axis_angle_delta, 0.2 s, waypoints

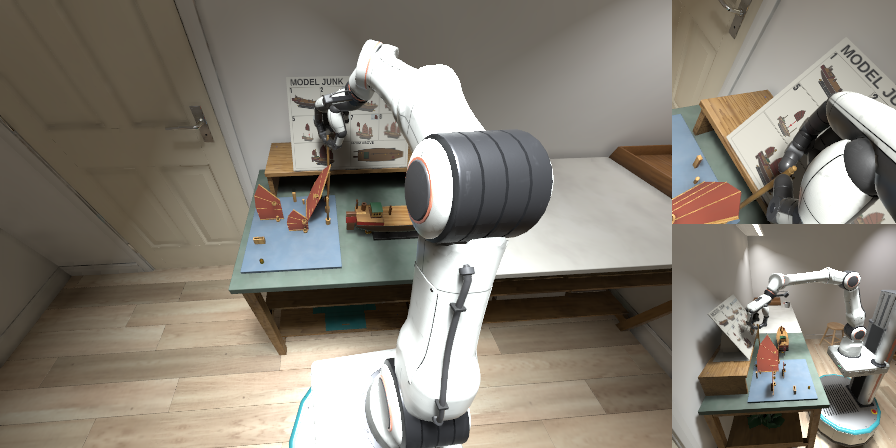R 727 71 256, 8 7 -99, 89 43 10, 0, tips 24 53 154, 26 77 157, 9 64 89, -14 61 80, -31 58 73. Base. Head -8 47. Camera 21 145 648, 67 -10 -73, -14 -99 0

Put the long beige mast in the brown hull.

position: -0.2 -0.4 0.6; thumb: 0.1 0.5 -0.2; index: 0.1 -0.5 -0.3; middle: 0.0 0.0 0.0; ring: 0.0 0.0 -0.1; little: 0.1 0.0 0.0
base: 0.0 0.0 0.0
